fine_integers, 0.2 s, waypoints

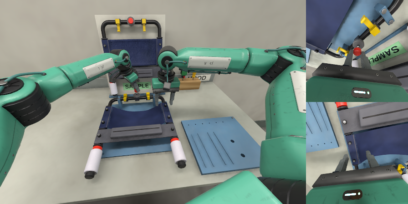R 518 -242 964, 1 0 -100, 26 97 0, 58. L 724 -161 940, 9 -33 -94, 97 25 0, 25. Base. Head -22 38. Camera 136 -34 1309, 73 -29 -62, -37 -93 0
51790,-24186,96425,4087,31043,-3,5761,72431,-16112,94014,17443,22498,-3067,2475,0,0,0,-3772,6648

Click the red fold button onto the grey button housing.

51796,-24196,96421,4087,31042,-5,5761,72502,-16095,93498,17425,22490,-3068,0,-10,-3,0,-3764,6651
